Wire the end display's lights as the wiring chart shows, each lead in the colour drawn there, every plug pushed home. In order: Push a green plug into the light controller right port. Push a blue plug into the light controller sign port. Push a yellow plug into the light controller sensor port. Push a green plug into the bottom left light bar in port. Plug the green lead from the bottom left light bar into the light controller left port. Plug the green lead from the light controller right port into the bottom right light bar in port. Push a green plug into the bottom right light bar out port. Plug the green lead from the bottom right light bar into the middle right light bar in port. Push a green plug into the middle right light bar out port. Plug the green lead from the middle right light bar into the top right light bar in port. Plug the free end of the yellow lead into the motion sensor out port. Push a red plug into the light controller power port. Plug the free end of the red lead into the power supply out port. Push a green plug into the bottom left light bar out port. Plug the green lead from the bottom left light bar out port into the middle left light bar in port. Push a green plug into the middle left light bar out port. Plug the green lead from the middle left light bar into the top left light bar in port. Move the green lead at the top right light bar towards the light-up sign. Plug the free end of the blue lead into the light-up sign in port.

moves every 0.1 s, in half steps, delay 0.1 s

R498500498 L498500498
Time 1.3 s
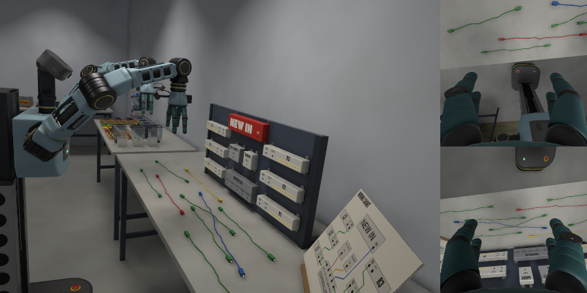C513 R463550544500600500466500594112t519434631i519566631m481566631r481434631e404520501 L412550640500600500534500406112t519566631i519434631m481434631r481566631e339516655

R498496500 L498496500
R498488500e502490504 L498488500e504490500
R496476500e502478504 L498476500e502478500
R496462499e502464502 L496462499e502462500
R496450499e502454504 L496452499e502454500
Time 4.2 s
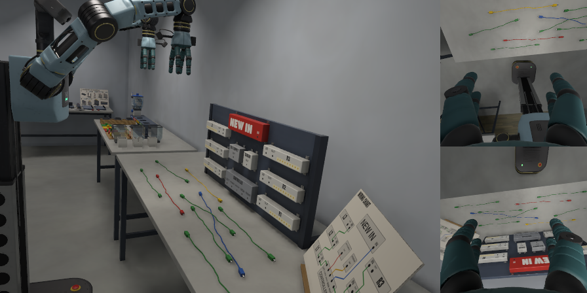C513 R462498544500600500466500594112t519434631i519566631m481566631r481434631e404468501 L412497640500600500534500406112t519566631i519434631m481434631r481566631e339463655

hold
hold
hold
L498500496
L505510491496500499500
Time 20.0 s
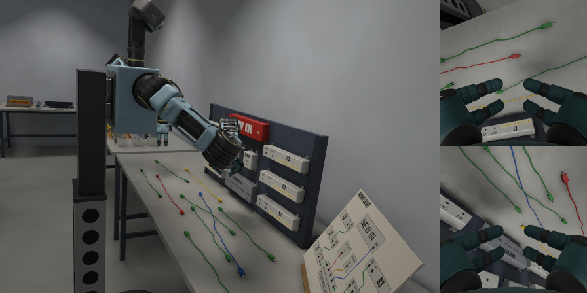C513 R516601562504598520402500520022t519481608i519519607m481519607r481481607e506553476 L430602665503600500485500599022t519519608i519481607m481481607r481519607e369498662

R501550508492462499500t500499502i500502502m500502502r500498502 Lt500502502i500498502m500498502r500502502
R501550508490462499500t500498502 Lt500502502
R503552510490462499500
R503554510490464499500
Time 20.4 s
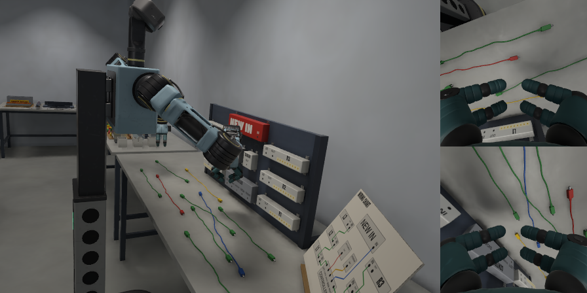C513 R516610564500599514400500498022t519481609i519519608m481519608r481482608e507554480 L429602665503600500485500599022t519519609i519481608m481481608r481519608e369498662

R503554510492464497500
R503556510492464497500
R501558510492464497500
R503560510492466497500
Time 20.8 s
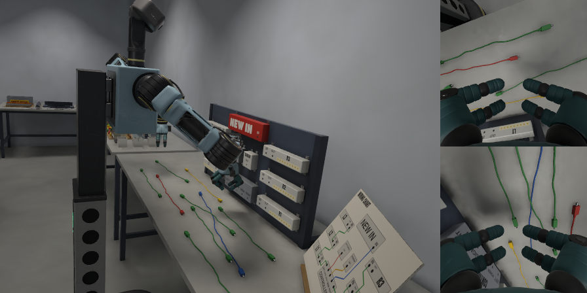C513 R517620565498600508403500476024t519480609i519520609m481520609r481481609e507556486 L429602665503600500485500599023t519520609i519480609m481480609r481520609e369498662

R501562510492468497500
R501560508494472497500
R501554506496478497500
R500544504
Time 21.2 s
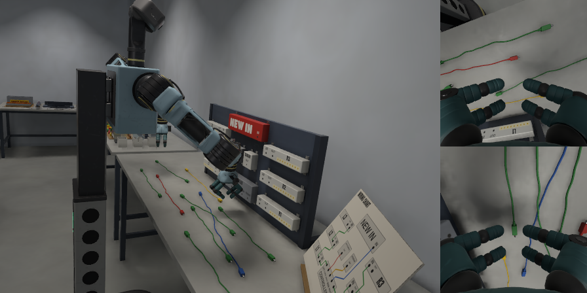C513 R517630567498600503409499459024t519480609i519520609m481520609r481481609e506559492 L429602665503600500485500599023t519520609i519480609m481480609r481520609e369498662

R498532500500494498500
R498520500
R500508498
hold
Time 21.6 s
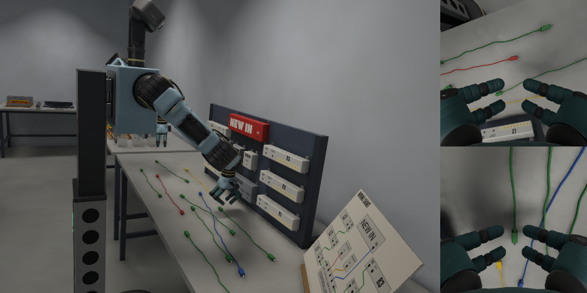C513 R517636568499600502411500455024t519480609i519520609m481520609r481481609e505560494 L429602665503600500485500599023t519520609i519480609m481480609r481520609e369498662

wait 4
L500498496
hold
hold
hold
R500512496
R497528494500502500500
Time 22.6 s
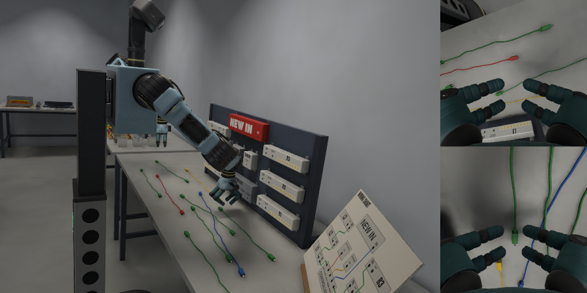C513 R518636568499600502410500455024t519480609i519520609m481520609r481481609e505560494 L429602665503600500485500599023t519520609i519480609m481480609r481520609e369498662

R495542495
R495546495
R495542495
R498534496
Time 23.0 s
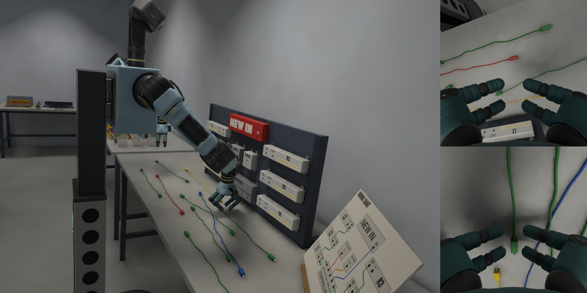C513 R517643567499600502410500456024t519480609i519520609m481520609r481481609e503562496 L429602665503600500485500599023t519520609i519480609m481480609r481520609e369498662

R500524496
R500518496
hold
R498504498
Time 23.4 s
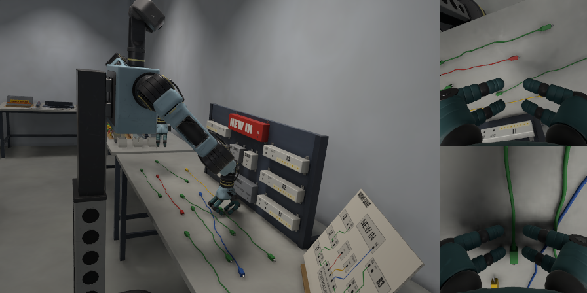C513 R517647567499600502410500456023t519480609i519520609m481520609r481481609e502563496 L429602665503600500485500599023t519520609i519480609m481480609r481520609e369498662

hold
hold
Rt500505500i500495500m500495500r500505500
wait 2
Rt500504500i500496500m500495500r500505500
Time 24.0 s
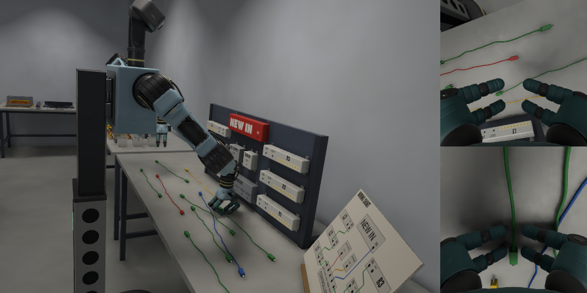C513 R517647567499600502410500456016t519484609i519516608m481516609r481484609e502564496 L429602665503600500485500599023t519520609i519480609m481480609r481520609e369498662

Rt500504500i500496500m500495500r500505500
R500500498t500504500i500496500m500495500r500505500
Rt500504501i500496501m500501500r500499500
Rt500504501i500496501m500501500r500499500
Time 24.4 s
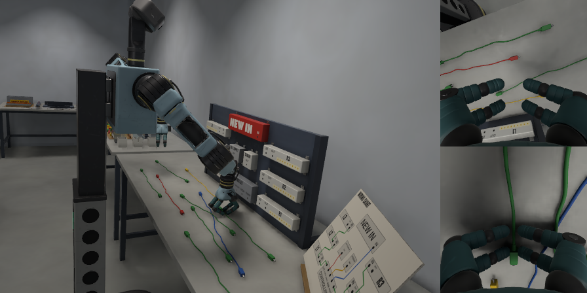C513 R517647567499600502410500456007t519488608i519512608m481513610r481487610e502564496 L429602665503600500485500599023t519520609i519480609m481480609r481520609e369498662

Rt500504501i500496501
Rt500505500i500495500
Rt500505500i500495500
Rt500505500i500495500
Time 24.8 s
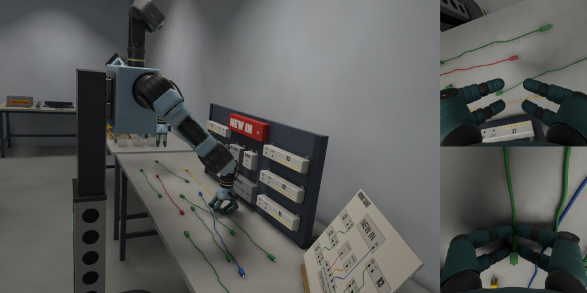C513 R517647567499600502410500456000t519493609i519508609m481514610r481486610e502563496 L429602665503600500485500599023t519520609i519480609m481480609r481520609e369498662

Rt500503498i500495497m500495497r500505497
Rt500509492i500486488m500485489r500515489
Rt500514486i500479478m500478480r500522480
Rt500515484i500478475m500477477r500522477
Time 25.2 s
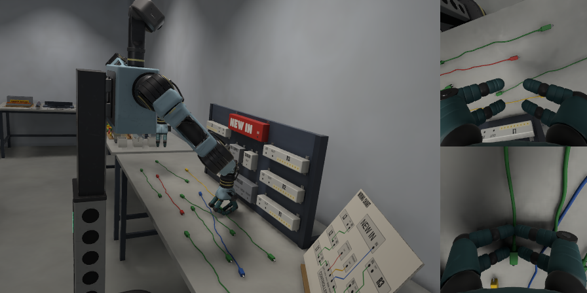C513 R517647567499600502410500456000t519495609i519507609m481512608r481488608e502564497 L429602665503600500485500599023t519520609i519480609m481480609r481520609e369499662

R500492498t500514486i500479477m500478478r500522478
R500478498m500479479r500521479
R498462496500512500500
R496450497500530500500
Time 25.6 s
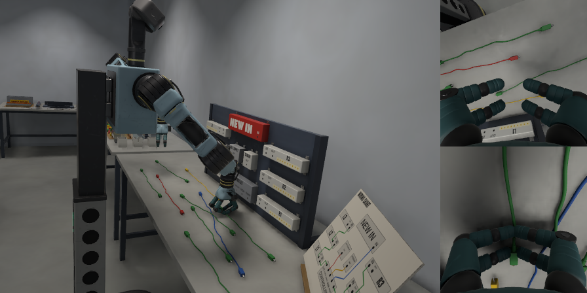C513 R517645567499600502410500456000t519496607i519506608m481511608r481489608e503563495 L429602665503600500485500599023t519520609i519480609m481480609r481520609e369498662

R493448495500550500500
R493452495502564500500
R493462495502572500500
R499470494502576500500
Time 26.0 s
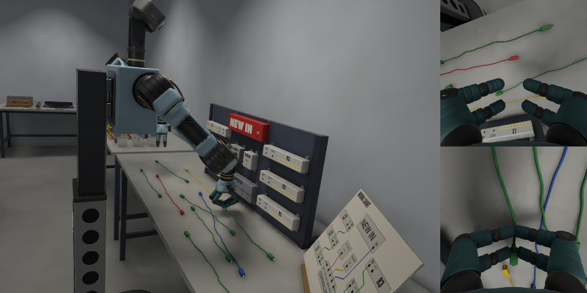C513 R516637567500600503401500484000t519496607i519506608m481511608r481489608e503562492 L429602665503600500485500599023t519520609i519480609m481480609r481520609e369498662

R503478496500576502500
R509488495500576502500
R516494496502576500500
R518498496502576500500
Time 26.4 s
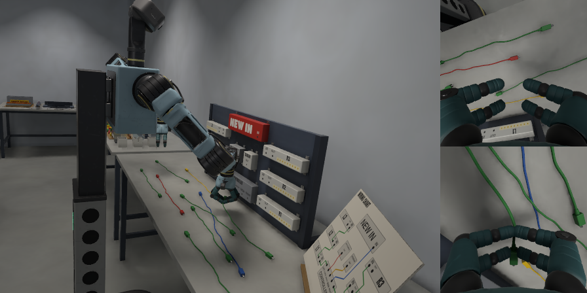C513 R517634566501600503404500528000t519496607i519506608m481511608r481489608e501564491 L429602665503600500485500599023t519520609i519480609m481480609r481520609e369498662

R518498500502576500500
R521500505502576498500
R522502513500576498500
R526504517500576498500
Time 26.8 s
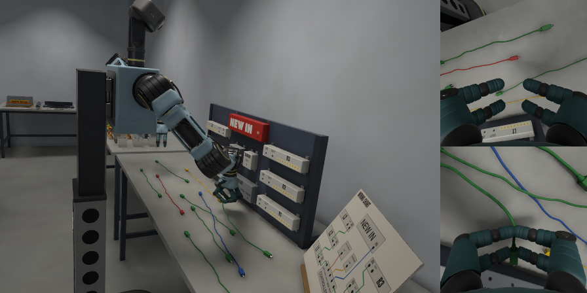C513 R521634567503600503425500566000t519496607i519506608m481511608r481489608e499566492 L429602665503600500485500599023t519520609i519480609m481480609r481520609e369498662

R529504521500566500500
R535504522502548498500
R530502516502526498500
R521500509502512498500
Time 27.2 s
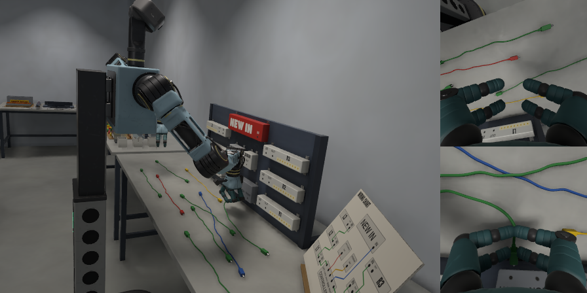C513 R526635571504600502453500588000t519496607i519506608m481511608r481489608e498567498 L429602665503600500485500599023t519520609i519480609m481480609r481520609e369498662

hold
hold
hold
hold
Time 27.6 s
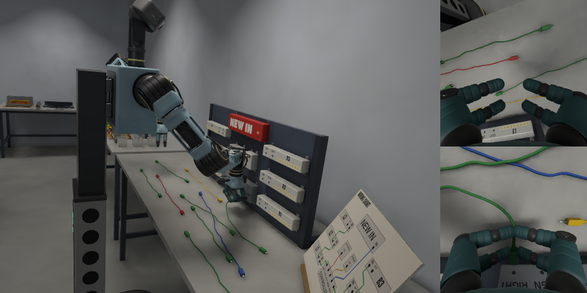C513 R528635572505600502456500590000t519496607i519506608m481511608r481489608e499567499 L429602665503600500485500599023t519520609i519480609m481480609r481520609e369498662

R504496500500498500500
R510494503
R515494504
R515496504
R515498504
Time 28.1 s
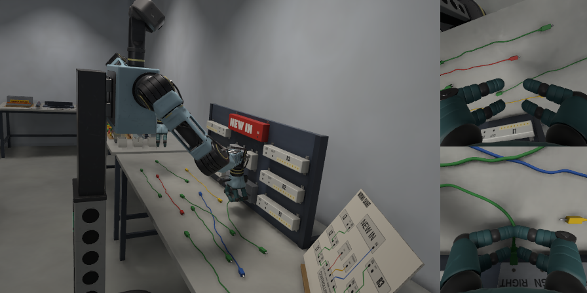C513 R529634572505600502455500590000t519496607i519506608m481511608r481489608e499566501 L429602665503600500485500599023t519520609i519480609m481480609r481520609e369498662

R515498504
R513500504
R513500504
R513500504
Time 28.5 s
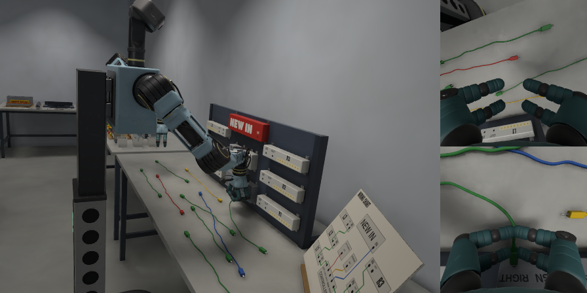C513 R532634573505600502455500589000t519496607i519506608m481511608r481489608e500566503 L429602665503600500485500599023t519520609i519480609m481480609r481520609e369498662

R517500506
R519500508
R521500507
hold
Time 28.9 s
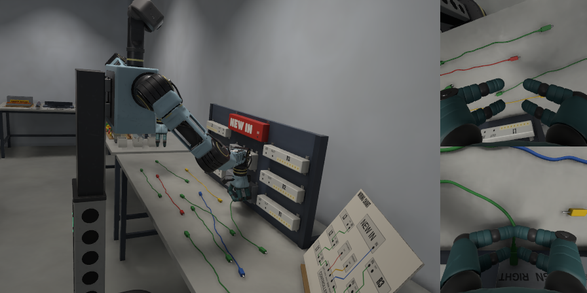C513 R533634574505600502455500589000t519496607i519506608m481511608r481489608e500565504 L429602665503600500485500599023t519520609i519480609m481480609r481520609e369499662

hold
R506500501
R500498498
hold
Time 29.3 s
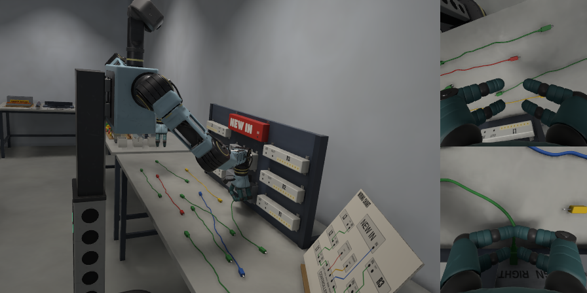C513 R534634574506600503455500589000t519496607i519506608m481511608r481489608e500565504 L429602665503600500485500599023t519520609i519480609m481480609r481520609e369499662

hold
hold
hold
R502500498t500513488i500480479
Rt500507492i500486486m500484486r500516486
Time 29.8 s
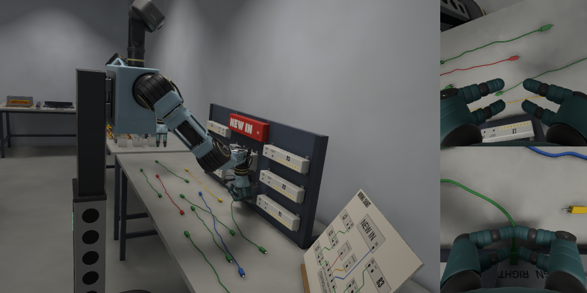C513 R534634574505600502455500590000t519495607i519506608m481511608r481489608e500565504 L429602665503600500485500599023t519520609i519480609m481480609r481520609e369499662

Rt500495499i500501497m500497496r500503496
Rt500486502i500513501m500508501r500492501
Rt500484502i500516502m500509501r500491501
Rt500487502i500516502m500509501r500490501
Rt500495501i500508501r500494501
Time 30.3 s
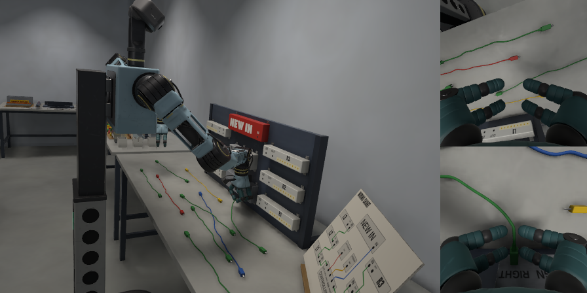C513 R534634574505600502455500590022t519480609i519518609m481519609r481481609e500565504 L430602665503600500485500599023t519520609i519480609m481480609r481520609e369498662

Ri500502500m500502500r500498500
R496496497t500501500
R489484495m500499500r500501500
R479470495500496500500i500499500
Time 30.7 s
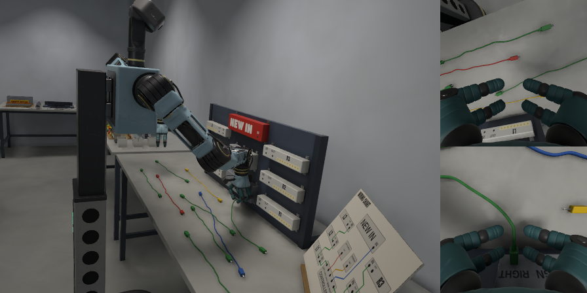C513 R533633574505600502455500590025t519480609i519521609m481521609r481479609e500565504 L429602665503600500485500599023t519520609i519480609m481480609r481520609e369498662

R456456501500482500500
R434454508500466500500
R420468520500450502500
R415490531500440502500
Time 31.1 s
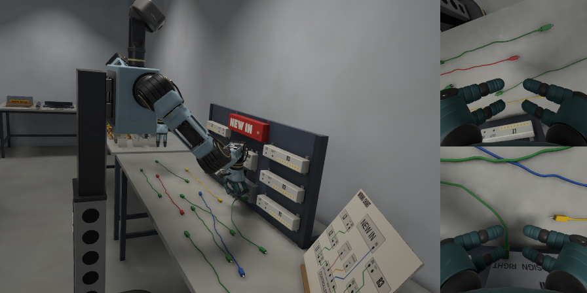C513 R524627576505600503442500581024t519480609i519520609m481520609r481480609e500565501 L429602665503600500485500599023t519520609i519480609m481480609r481520609e369498662

R422508538498434502500
R429518543498430502500
R435522544498430502500
R437520546500428502500
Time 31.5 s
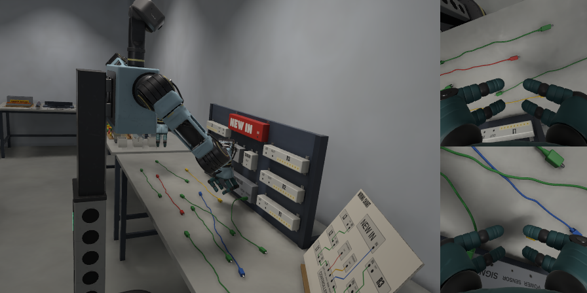C513 R512629583502600503415500553024t519480609i519520609m481520609r481480609e499566506 L429602665503600500485500599023t519520609i519480609m481480609r481520609e369498662

R437516546500430502500
R440510552500430500500
R441502558500430500500
R442498566500430500500
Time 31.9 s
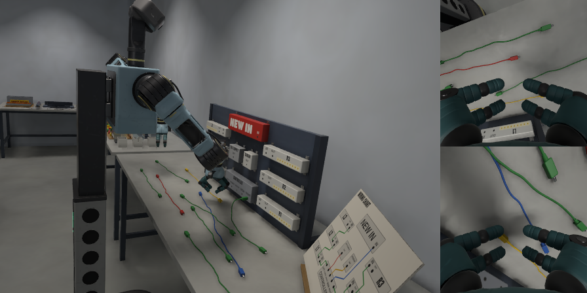C513 R502631592500600503401500514024t519480609i519520609m481520609r481480609e497565514 L429602665503600500485500599023t519520609i519480609m481480609r481520609e369498662

R441498574500434500500
R443502576500440500500
R455516560500458500500
R470524538500476500500
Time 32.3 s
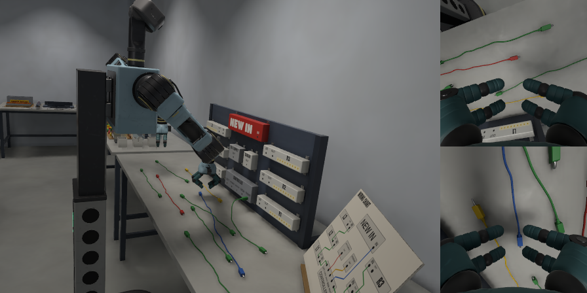C513 R493632604499600502402500479024t519480609i519520609m481520609r481480609e493562528 L429602665503600500485500599023t519520609i519480609m481480609r481520609e369498662

R484522516
R493512505
hold
hold
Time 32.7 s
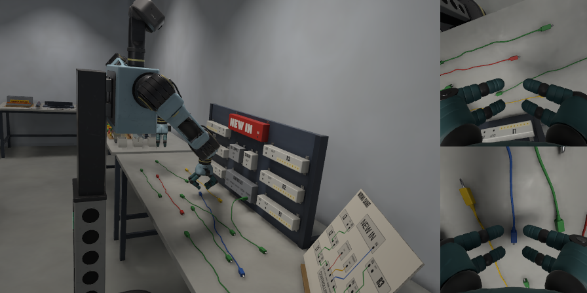C513 R491635607499600502403499475024t519480609i519520609m481520609r481480609e491562531 L429602665503600500485500599023t519520609i519480609m481480609r481520609e369498662

hold
R498514498
R498530496
R498544496
R498548496502500498500
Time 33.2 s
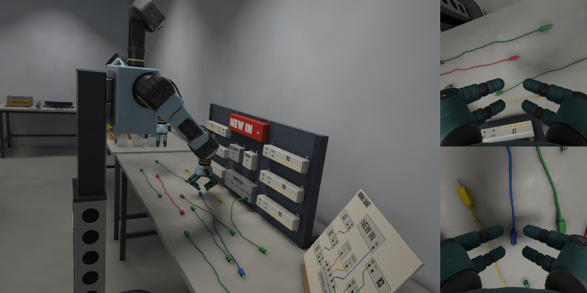C513 R491638607499600502403499475024t519480609i519520609m481520609r481480609e489563532 L429602665503600500485500599023t519520609i519480609m481480609r481520609e369498662

R498542496
R498534496
R500524498
R500518498
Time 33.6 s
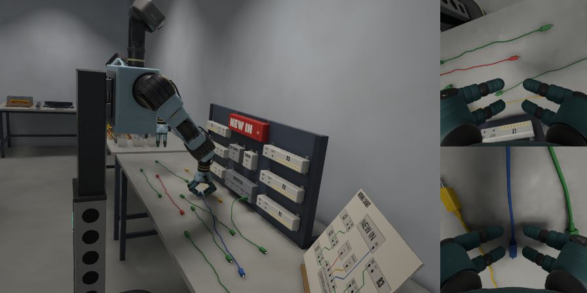C513 R491645607500600503403500475024t519480609i519520609m481520609r481480609e486564533 L429602665503600500485500599023t519520609i519480609m481480609r481520609e369498662

hold
hold
hold
Rt500505500i500495500m500495500r500505500
hold
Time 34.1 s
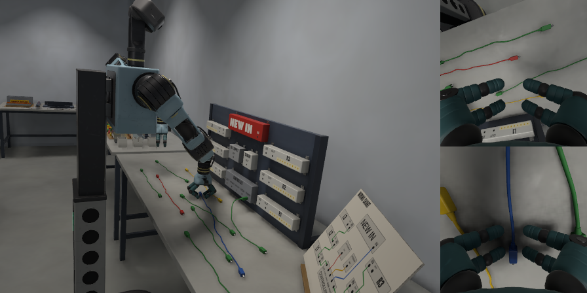C513 R491647607500600503403500475024t519480609i519520609m481520609r481480609e485564534 L429602665503600500485500599023t519520609i519480609m481480609r481520609e369498662

hold
Rt500505500i500496500m500495500r500505500
Rt500505500i500496500m500495500r500505500
Ri500496501
